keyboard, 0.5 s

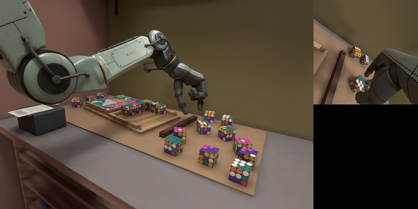R 139 199 651, 24 94 -26, 86 -8 51, 29, tips 20 23 149, 20 90 150, 8 52 89, -13 49 79. Base. Camera 296, 1 28 96, 100 -4 0

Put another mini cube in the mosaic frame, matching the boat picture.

> d93 f12 s42 k1 e6 j3 x1
